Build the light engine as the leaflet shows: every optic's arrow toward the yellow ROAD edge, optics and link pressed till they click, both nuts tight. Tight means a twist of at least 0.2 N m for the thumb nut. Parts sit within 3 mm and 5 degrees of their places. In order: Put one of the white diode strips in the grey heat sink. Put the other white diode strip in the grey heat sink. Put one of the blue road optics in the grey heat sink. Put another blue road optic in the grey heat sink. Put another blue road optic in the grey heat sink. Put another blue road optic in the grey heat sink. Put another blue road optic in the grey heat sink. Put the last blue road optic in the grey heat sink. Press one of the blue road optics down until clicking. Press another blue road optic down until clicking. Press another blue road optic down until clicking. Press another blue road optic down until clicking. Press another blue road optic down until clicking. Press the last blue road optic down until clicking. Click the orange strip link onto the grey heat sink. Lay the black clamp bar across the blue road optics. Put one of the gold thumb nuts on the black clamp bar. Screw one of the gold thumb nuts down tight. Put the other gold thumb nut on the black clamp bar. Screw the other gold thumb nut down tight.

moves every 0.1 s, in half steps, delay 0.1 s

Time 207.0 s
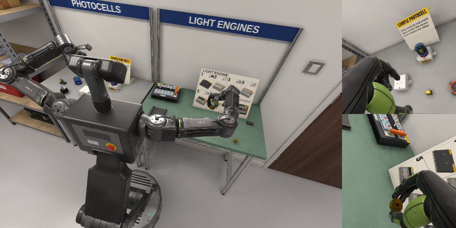C545 R574691468500600501446499584020t515529624i524563625m506564625r489543556l478542551e565640382 L368637475500600500515500401036t515488624i515418625m506457574r490460566l478461559e307619413

B505523571
B505523573
R500496496 B505522571
B505521565
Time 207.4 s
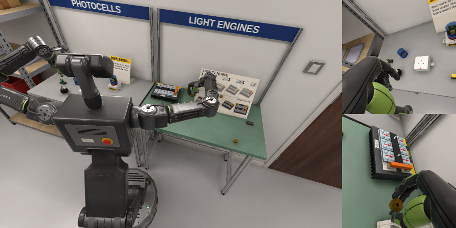C545 R540691499500600501429499571020t515529624i524564625m506564625r489543556l478542551e549640414 L336637462500600500536500407036t515488624i515418625m506457574r490460566l478461559e290619389

B505519557
B504515547
B503511534
B502506520
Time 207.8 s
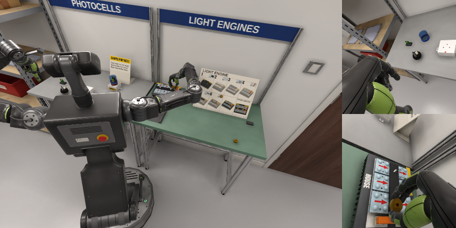C545 R512690517500600501420500559020t515529624i524564625m506564625r489543556l478542551e537640430 L316637450500600500549500413036t515488624i515418625m506457574r490460566l478461559e283619373

Rt502509498
R505500498501500503500
hold
hold
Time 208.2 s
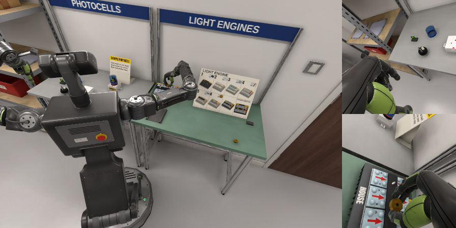C545 R506691520499600501418499557020t516529624i524564625m506564625r489543556l478542551e534640435 L313636446500600500552500415036t515488624i515418625m506457574r490460566l478461559e282619369

hold
hold
hold
hold
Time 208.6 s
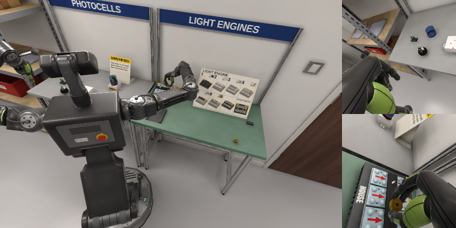C545 R506691520499600501418499556020t516529624i524564625m506564625r489543556l478542551e534640435 L312637446500600500553500415036t515488624i515418625m506457574r490460566l478461559e282618369

hold
R479500508500484500500
R457502519500466500500
R440504529499452497500t500510497i499494498
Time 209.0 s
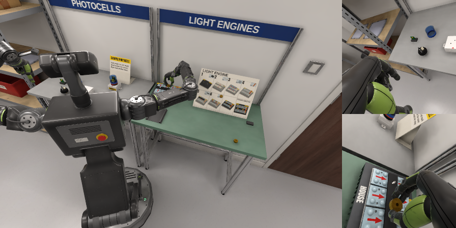C545 R503691521499600501413498549020t516529624i524564625m506564625r489543556l478542551e530641440 L313636446500600500552500415036t515488624i515418625m506457574r490460566l478461559e282618369

R436504532499446497500
R440506529499452497500t500511497m500496499
R455508520501464498500t501512496i499493498m500495498
R477502508500480500500t501513496
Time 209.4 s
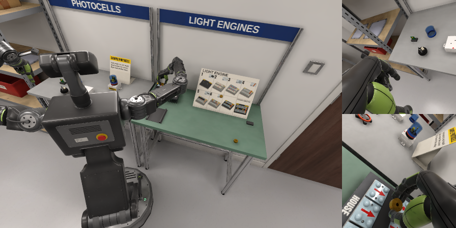C545 R490693528500600500401500515020t515529624i524564625m506564625r489543556l478542551e516643455 L312637447500600500552500415036t515488624i515418625m506457574r490460566l478461559e282618369

R494498499
Rt501512497
hold
hold
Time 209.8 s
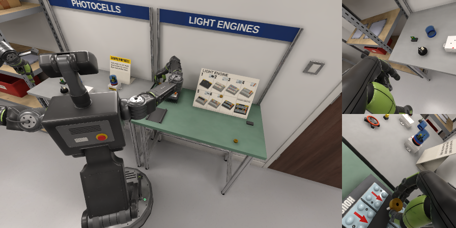C545 R488693529500600500400500510020t515530624i524563625m506564625r489543556l478542551e514643457 L312637446500600500552500415036t515488624i515418625m506457574r490460566l478461559e282619369

R501504498501500498500
R503510499
R503510497
R501508498
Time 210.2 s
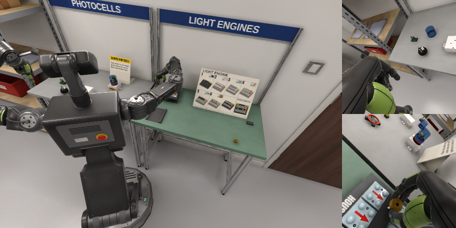C545 R489695529501600500400501510020t515529624i524563625m506564625r489543556l478542551e514644457 L312637446500600500552500415036t515488624i515418625m506457574r490460566l478461559e282619369

R499508497
R499508497
R499510497
R501512498
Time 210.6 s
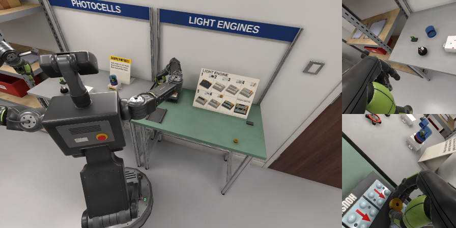C545 R489697529500600500400500510020t515529624i524563625m506564624r489543556l478542551e514645457 L312637446500600500552500415036t515488624i515418625m506457574r490460566l478461559e282618369

hold
Rt501508498i498494499m500496499
Rt501510498
hold
R502500496500506500500t502512497i499492498m499494499
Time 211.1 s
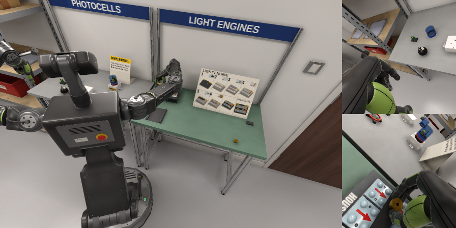C545 R488699529500600500400500510020t515529624i524564626m507565625r489543556l478542551e513645457 L312637446500600500552500415036t515488624i515418625m506457574r490460566l478461559e282619369

R501500498500538500500t502513496m499494498e539492465
R503500499500574500500i499492497
R503500499502586501500
R503500499502584501500
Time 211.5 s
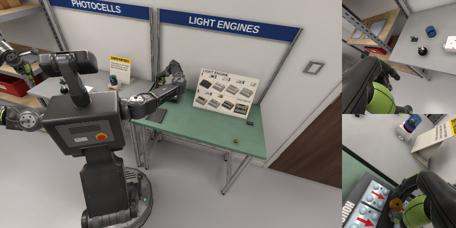C545 R488699529501600500407501537019t516530624i524564626m506564625r489543556l478542551e521644450 L312637446500600500552500415036t515488624i515418625m506457574r490460566l478461559e282618369

R503498499502580501500
R503498499502574501500
R501498498502572501500e517484481
R501498498502564501500
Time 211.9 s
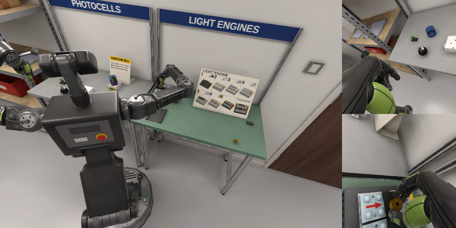C545 R488699529501600500449501586019t516530624i524564625m506564625r489543556l478542551e530640440 L312637446500600500553500415036t515488624i515418625m506457574r490460566l478461559e282618369

R501498498502538501500
hold
Rt500512497
hold
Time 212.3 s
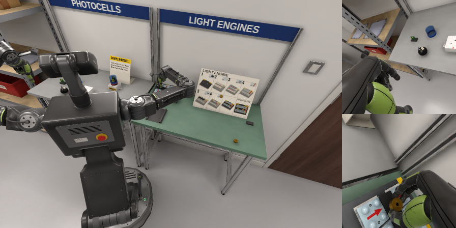C545 R488699529500600501471500596019t516530624i524564625m506564625r489543556l478542551e531640439 L312637446500600500552500415036t515488624i515418625m506457574r490460566l478461559e282618369

R503498499500506500500
R502500496499532502500
R500500496499560502500
R500500496500574500500e485516520 Le500500500
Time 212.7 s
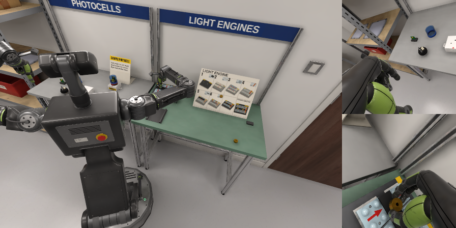C545 R488699529500600500481500598019t516530624i524564625m506564625r489543556l478542551e530640439 L312637446500600500552500415036t515488624i515418625m506457574r490460566l478461559e282618369

R500500496500588500500
R500500496500600500500
R501500498500606500500
R501500498500594500500
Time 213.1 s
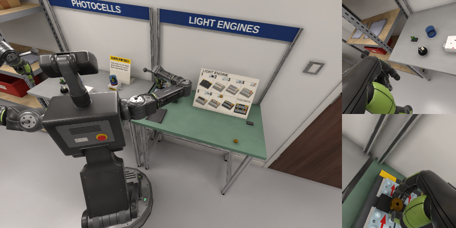C545 R488699529500600501553499585019t515530624i524564625m506564625r489543556l478542551e522643449 L312637446500600500553500415036t515488624i515418625m506457574r490460566l478461559e282618369

R500500496498552499500
R502500496498516499500
hold
hold
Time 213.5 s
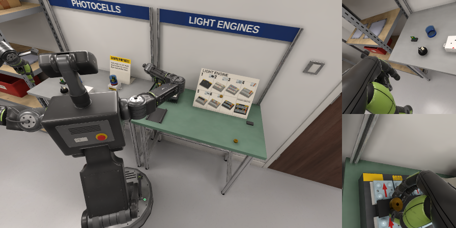C545 R488699529500600501578499562019t515530624i524564625m506564625r489543556l478542551e518644454 L312637446500600500552500415036t515488624i515418625m506457574r490460566l478461559e282618369

R502500496500542500500e466500529
R501500498499586502500
R501500498499604502500
R501500498500604500500
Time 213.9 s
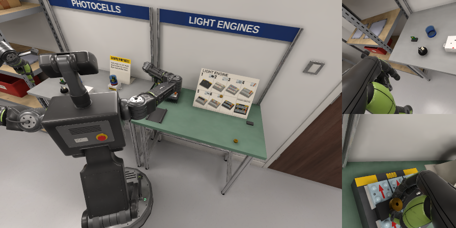C545 R488699529500600501597500525019t516530624i524564625m506564625r489543556l478542551e506645462 L312637446500600500553500415036t515488624i515418625m506457574r490460566l478461559e282618369

R502500496498600499500e412504543
R502500494500594500500e414492539
R502498496500562500500t499513496m501496499
R502498496500524500500
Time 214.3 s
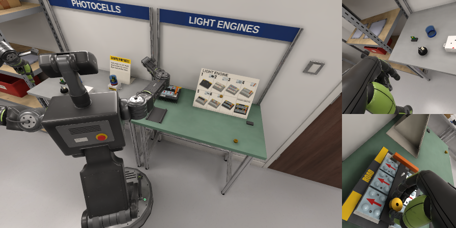C545 R488699529500600501589500455019t516529624i524563625m506563624r489543556l478542551e490645469 L312637446500600500553500415036t515488624i515418625m506457574r490460566l478461559e282619369

hold
hold
R502498496500504500500t500512497i498494499
R502498496500502500500t500505499i499498500m500499500e491494505
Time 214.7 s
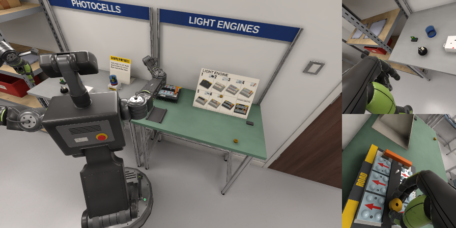C545 R488699529500600500587500450020t515529624i524563625m507563625r489543556l478542551e488645470 L312637446500600500552500415036t515488624i515418625m506457574r490460566l478461559e282619369

R502498496500468500500t500499500i500501500m500501500e531488489
R502498496500428500500t500497500i500503500m500503500
R502496496500404500500t499496500i500504500m500504500
R501496498499396502500i500503500
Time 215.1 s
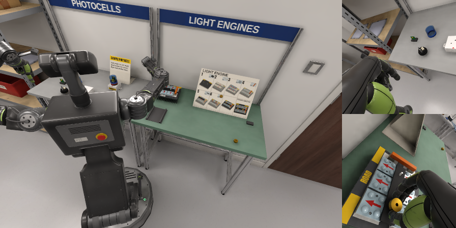C545 R488699529501600500596499472023t516527624i524565625m507565625r489543556l478542551e496643467 L312637446500600500552500415036t515488624i515418625m506457574r490460566l478461559e282619369

R500498500499394502500r500499501l500499501e581480454
R500498500500394500500i500501500m500502500r500499504
R501496498500394500500i500501500l500499504
R501496498500396500500r500499507l501498505
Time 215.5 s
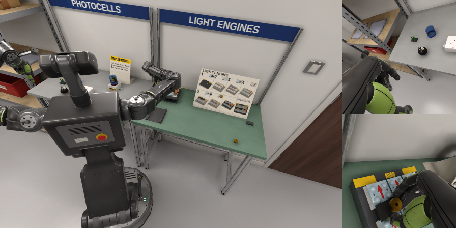C545 R488699529501600500587500549029t515524624i524568625m507568625r490542557l478541551e514640457 L312637446500600500552500415036t515488624i515418625m506457574r490460566l478461559e282619369

R501496498502396501500i500501500l501499506
R501498498501394503500r500499505
R503496499501402503500l501500503e540496452
R503496499502416501500
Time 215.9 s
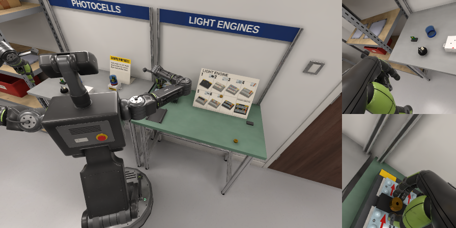C545 R488699528501600500516500599030t515524624i524569625m507569625r490540565l478539558e529640441 L312637446500600500552500415036t515488624i515418625m506457574r490460566l478461559e282619369

R503496499500424500500
R502498501499428502500l500500501
R502496501501430503500
R502496501502430501500
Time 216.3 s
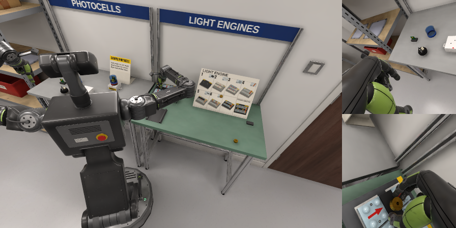C545 R488699528501600499466501594030t515524624i524569625m507569625r490540566l479539559e530640439 L312637446500600500552500415036t515488624i515418625m506457574r490460566l478461559e282618369

R502496501500426500500
R500498500500422500500
R498498499502420501500t500505500i500495500m500495500e460532544
R499498497500414500500
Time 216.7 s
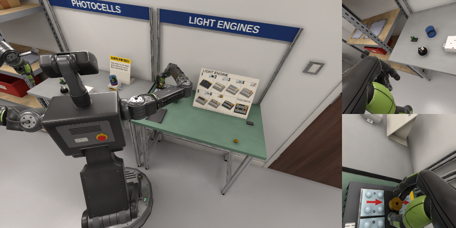C545 R489699529500600500422501562030t515524624i524569625m507569625r490540566l478539560e526643444 L313637446500600500552500415036t515488624i515418625m506457574r490460566l478461559e282618369

R499500497498414499500t500505500i500494500
R499498497501448498500t500505500i499499500m500501500
R500496496501492498500t500502500i499498500m500499500
R502496494501540498500t500508498i499497499m500497499r500500499l500500499
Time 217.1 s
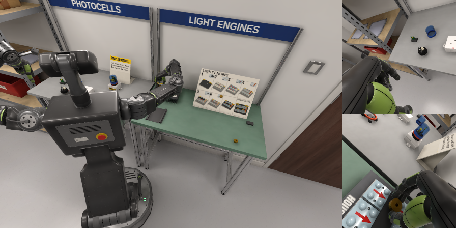C545 R488699529500600500401500513023t515527625i524564626m507565625r490540566l478539560e514647456 L312637447500600500552500415036t515488624i515418625m506457574r490460566l478461559e282618369

R503498497500578500500i500495499r500500497l501500497e567490435
R502498496502590501500
R502498496502586501500t502507498m499495498r500500497
R501498498502580501500t502509498i499494498m499494498r500500497l501500498
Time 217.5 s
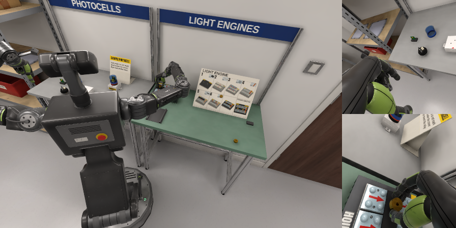C545 R488699529501600500421501562021t514530624i524565626m507566625r490540563l479539557e527645443 L313636446500600500553500415036t515488624i515418625m506457574r490460566l478461559e282618369

R501498498502578501500t503510497m499493498l501500498
R499496497502576501500t502511497i498493498r500500497l500500498
R500498496500574500500t502512496r500501497l500500498
R499498497499576502500i498492498l500500498
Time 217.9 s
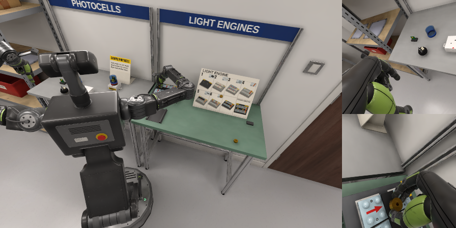C545 R488699529501600500468500595019t515531624i524565626m506565625r490540560l479539555e531643439 L312637446500600500553500415036t515488624i515418625m506457574r490460566l478461559e282618369

R499498497502580501500m500493497r500501497l500501498
R499498497500588500500l500501498
R501496498500598500500
R501496498500602500500t502511497r500501499l500501499
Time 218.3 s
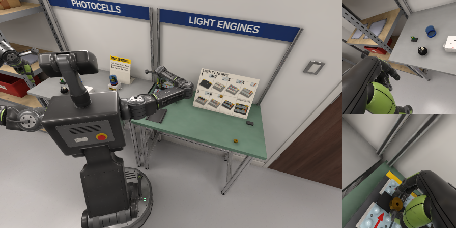C545 R488699529500600500530500595019t515531624i524565626m506565625r490541557l478540552e526644445 L312637446500600500552500415036t515488624i515418625m506457574r490460566l478461559e282618369

R501496498500604500500
R501498498500604500500t501510498i499493498m500495499l500501499e428502567
R501498498500604500500t501508498i499495498m500497499r500501499
R502498496500604500500
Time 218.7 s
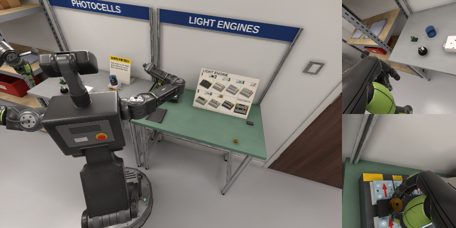C545 R488699529500600501589500546020t515529624i524564626m506564625r490542556l478541551e511646458 L312637446500600500552500415036t515488624i515418625m506457574r490460566l478461559e282619369

R502498496498602499500
R502498496498600499500e411504547
R500500496498598499500t501510497e406484542
R502498494501568498500t501512497i499494499m500496499
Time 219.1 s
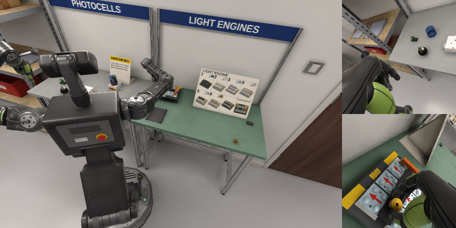C545 R488699529500600500598500480020t515529624i524564625m506564625r490542556l478542551e498647466 L312637446500600500552500415036t515488624i515418625m506457574r490460566l478461559e282619369

R502498494501528498500t500513496i499493498m500496498
R502498494500506500500m500495498
hold
Rt500512497i499494498m500496499
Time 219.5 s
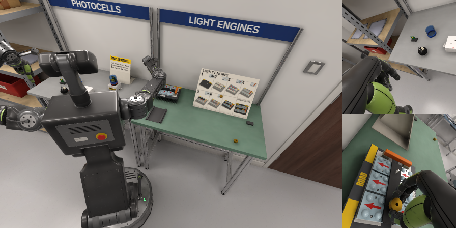C545 R488699529500600500587500451019t515529624i524564625m506563624r490542556l478542551e489646470 L312637446500600500552500415036t515488624i515418625m506457574r490460566l478461559e282618369

R502498496500502500500t500506499i499497500m500499500e496490500
R502498496500506500500t500499500i500501500m500501500
R502498496500480500500t500498500i500503500m500503500
R503498497500438500500t500497500i500504500m500504500
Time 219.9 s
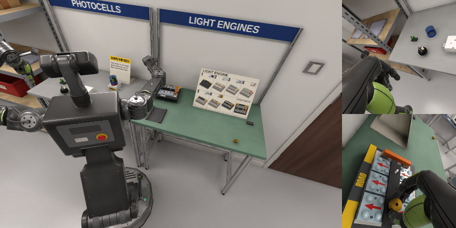C545 R488699529501600500586499449022t516528624i524565626m506564625r490542556l478542551e490644469 L312637446500600500553500415036t515488624i515418625m506457574r490460566l478461559e282619369

R503498497500410500500
R503498499499400502500e585480458
R503498499499396502500t500499500i500501500r500499502l500499501
R501498498500394500500i500501500m500501500r500498506l501497503
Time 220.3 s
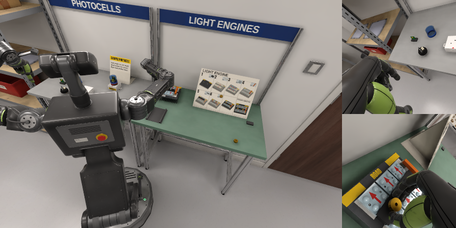C545 R488699529500600500600500505027t515526624i524568626m506568625r490542556l478542551e503642464 L312637446500600500552500415036t515488624i515418625m506457574r490460566l478461559e282619369

R501496498500394500500t500499500r500499505l501498505
R501496498500394500500r500499503e572492437
R501496498502394501500m500501500r500500502
R501498498499394502500r500500502l500501503
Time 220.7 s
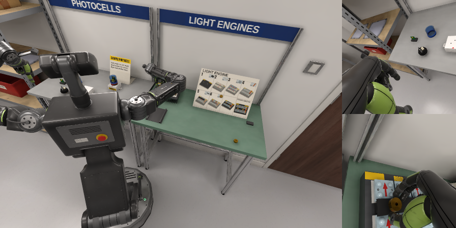C545 R488699529501600500558500582029t515525624i524569626m506569625r490541561l479539555e524640448 L312636446500600500552500415036t515488624i515418625m506457574r490460566l478461559e282618369

R502500496499400502500r500500502
R503496499501414503500r500500502l500500503
R503496499501422503500r500500502
R502498501502426501500r500500502
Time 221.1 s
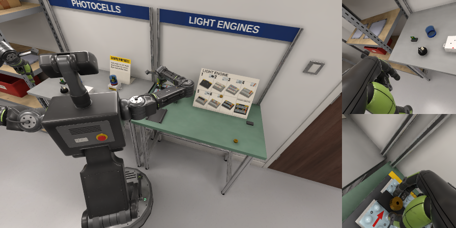C545 R488699528501600499498501600030t515525624i524569626m506569625r490541563l478540558e530640440 L312637446500600500552500415036t515488624i515418625m506457574r490460566l478461559e282619369

R504498502502430501500r500500502e501496503
R502496501500430500500
R502496501500428500500
R500498500500424500500
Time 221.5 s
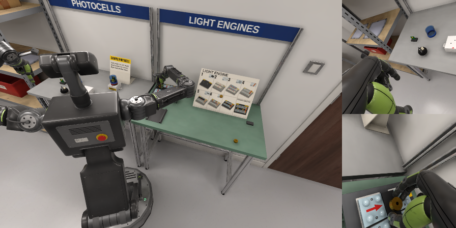C545 R489699529501600500440501580030t515525624i524569626m506569625r490541566l478539559e529641442 L312637446500600500552500415036t515488624i515418625m506457574r490460566l478461559e282619369

R498496499502420501500t500504500i500494500m500496500e463538541
R498498499500416500500
R502504496498412499500t500504500i499494500m500496500
R499498497500436500500t500504500i499499499m500501500
